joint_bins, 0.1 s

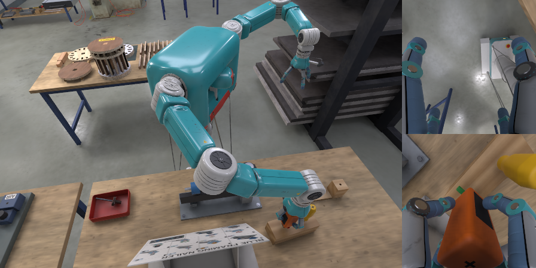R joints 73 53 -87 75 93 -70 85, 535 -319 175, 0 0 -100, 66 -75 0, 51, tips 0 -32 122, 32 0 123, 0 32 123, -32 0 123. L joints 81 83 -78 121 -82 81 4, 383 329 322, -1 1 -100, 64 -77 -1, 126, tips 0 73 123, 73 0 123, 0 -73 123, -73 0 123. Torso joints 583. Base. Camera 435 -733 962, -35 59 -73, 88 47 -5

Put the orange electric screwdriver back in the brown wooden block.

132 132 130 132 130 122 129 120 128 128 128 128 128 128 128 129 128 128 128 128 128 128 128 128 128 128 128 255 128 128 128 128 128 128 128 128 128 128 128 128 128 128 128 128
